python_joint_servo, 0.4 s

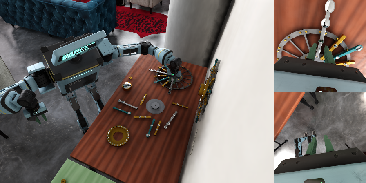R joints 139 78 -81 131 -70 106 -124, 356 -344 198, 1 0 -100, 0 -100 0, 26. L joints 98 81 -66 72 87 -89 -63, 448 659 40, 0 0 -100, -80 -60 0, 26. Torso joints 344. Base. Camera 1177 -197 1120, -56 38 -74, 56 83 0
right.servo_j([2.420, 1.355, -1.421, 2.282, -1.229, 1.857, -2.162])
right.gripper.move(0.026)
left.servo_j([1.707, 1.419, -1.158, 1.259, 1.512, -1.554, -1.096])
left.gripper.move(0.026)
torso.move(0.344)
base.move(0.000, 0.000, 0.000)

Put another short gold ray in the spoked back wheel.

left.servo_j([1.727, 1.461, -1.099, 1.545, 1.525, -1.647, -0.883])
